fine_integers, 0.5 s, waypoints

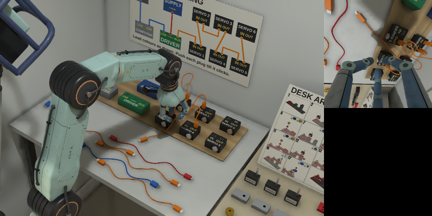R 485 -83 126, 22 -5 -97, 96 -17 23, 24, tips 0 -20 147, 17 10 147, -18 10 147. Base. Camera -564 -673 1152, 66 40 -64, 56 -83 5
48456,-8329,12562,22625,18983,2109,2416,0,-2011,14695,1745,978,14665,-1759,980,14687,0,0,0

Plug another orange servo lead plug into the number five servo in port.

46064,-3793,8993,28063,19486,-3032,2376,0,-1944,14615,1725,948,14614,-1753,906,14628,0,1,0
